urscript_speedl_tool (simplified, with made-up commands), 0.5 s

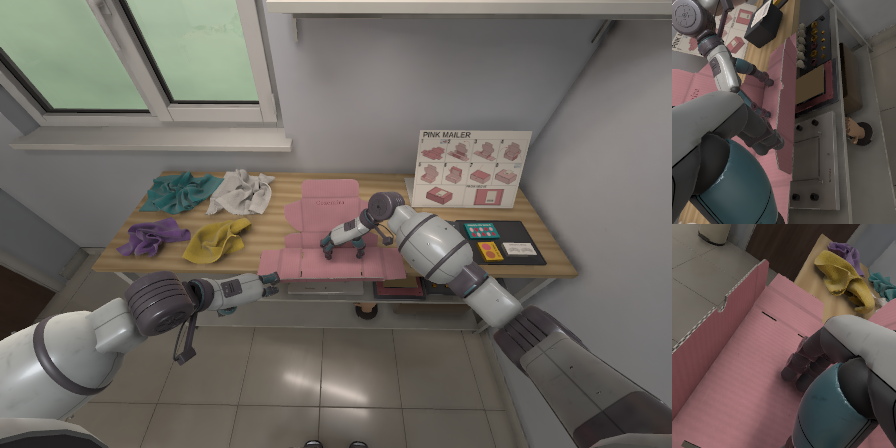R 29 732 480, 0 100 0, -100 0 2, 83, tips 21 7 154, 29 111 155, 6 109 154. L -229 634 276, -16 95 28, -87 0 -49, 119, tips 22 14 151, 29 -124 155, 6 -130 155. Base. Head 1 50. Camera 1515, 0 76 65, 100 0 0

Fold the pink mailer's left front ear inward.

right: speedl(in_tool([0.000, 0.000, 0.000, 0.00, 0.00, 0.00]), a=5)
right: rq_move(73)
right: set_thumb([0.000, 0.000, 0.000])
right: set_index([0.000, 0.000, 0.000])
right: set_middle([0.000, 0.000, 0.000])
left: speedl(in_tool([-0.020, -0.022, 0.168, 0.02, -0.10, 0.31]), a=5)
left: rq_move(0)
left: set_thumb([0.000, 0.000, 0.000])
left: set_index([0.000, 0.000, 0.000])
left: set_middle([0.000, 0.000, 0.000])
set_base([0.000, 0.000, 0.000])
set_head([0.00, 0.00])
